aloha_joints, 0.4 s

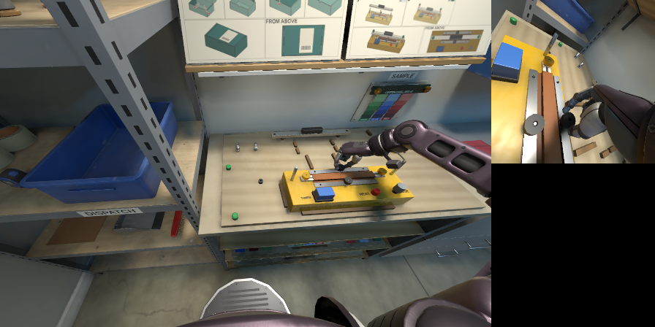R joints 79 77 -87 85 117 -56 -53, 478 -371 105, 0 0 -100, 64 77 0, 4, tips 1 27 104, 26 50 105, 6 38 58, -9 35 52, -18 34 47. Torso joints 688. Base. Camera 129 -9 546, 66 -4 -75, -7 -100 0
[1.381, 1.345, -1.524, 1.478, 2.046, -0.985, -0.933, 0.05, 0.001, 0.027, 0.104, 0.026, 0.050, 0.105, 0.006, 0.038, 0.058, -0.009, 0.035, 0.052, -0.018, 0.034, 0.047, 0.688, 0.000, 0.000, 0.000]

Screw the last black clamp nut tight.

[1.380, 1.345, -1.524, 1.477, 2.047, -0.984, -0.935, 0.00, 0.012, 0.035, 0.102, 0.018, 0.042, 0.101, 0.006, 0.038, 0.058, -0.009, 0.035, 0.052, -0.018, 0.034, 0.048, 0.688, 0.000, 0.000, 0.000]
